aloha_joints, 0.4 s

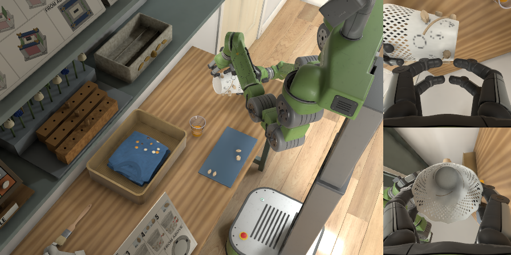R joints 50 -10 54 6 137 -135 108, 437 -246 161, 57 81 14, -1 18 -98, 112, tips 18 -65 147, 18 64 147, -18 64 147, -18 -62 147. L joints -42 7 57 47 34 -111 -48, 515 -177 241, 28 -20 -94, 57 82 -1, 18, tips 19 18 131, 18 -16 132, -18 -11 130, -18 11 130. Torso joints 824. Base. Camera -22 1138 1606, 28 -55 -78, -87 -49 3
[-0.726, 0.120, 1.000, 0.820, 0.594, -1.938, -0.830, 0.15, 0.019, 0.018, 0.131, 0.018, -0.016, 0.132, -0.018, -0.011, 0.130, -0.018, 0.011, 0.130, 0.867, -0.168, 0.951, 0.098, 2.396, -2.356, 1.878, 0.89, 0.018, -0.065, 0.147, 0.018, 0.064, 0.147, -0.018, 0.064, 0.147, -0.018, -0.062, 0.147, 0.824, 0.000, 0.000, 0.000]

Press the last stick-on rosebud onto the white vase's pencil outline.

[-0.701, 0.118, 0.992, 0.823, 0.597, -1.928, -0.858, 0.18, 0.018, 0.019, 0.130, 0.018, -0.020, 0.131, -0.018, -0.019, 0.131, -0.018, 0.019, 0.131, 0.867, -0.166, 0.949, 0.096, 2.402, -2.361, 1.879, 0.77, 0.018, -0.038, 0.150, 0.020, 0.022, 0.148, -0.016, 0.020, 0.148, -0.016, -0.026, 0.148, 0.824, 0.000, 0.000, 0.000]
